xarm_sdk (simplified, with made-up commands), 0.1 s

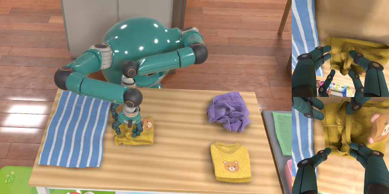R 523 -230 825, -18 -6 -98, 26 96 -11, 47, tips 0 -32 145, 12 31 146, -12 31 146. L 432 -213 825, 16 -18 -97, 29 95 -13, 47, tips 0 32 145, 12 -31 147, -12 -31 147. Base. Camera 1518 -526 1993, -68 26 -68, 34 94 2
right.set_servo_cartesian([523.0, -230.2, 825.3, -173.8, -8.9, 163.9])
right.set_gripper_position(314)
right.move_thumb(0.0, -32.3, 145.3)
right.move_index(11.5, 31.4, 146.2)
right.move_middle(-11.5, 31.4, 146.4)
left.set_servo_cartesian([431.6, -213.2, 824.6, -172.6, 11.7, 164.6])
left.set_gripper_position(315)
left.move_thumb(0.0, 32.5, 145.3)
left.move_index(11.5, -31.2, 146.5)
left.move_middle(-11.5, -31.5, 146.5)
base.move(0.0, 0.0, 0.0)

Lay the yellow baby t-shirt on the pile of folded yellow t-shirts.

right.set_servo_cartesian([519.6, -242.2, 825.6, -173.2, -9.0, 163.7])
right.set_gripper_position(316)
right.move_thumb(0.0, -33.1, 145.1)
right.move_index(11.5, 31.5, 146.2)
right.move_middle(-11.5, 31.2, 146.5)
left.set_servo_cartesian([428.2, -224.1, 824.9, -171.9, 11.6, 164.8])
left.set_gripper_position(313)
left.move_thumb(0.0, 32.6, 145.2)
left.move_index(11.5, -31.9, 146.3)
left.move_middle(-11.5, -31.4, 146.6)
base.move(0.0, 0.1, 0.0)
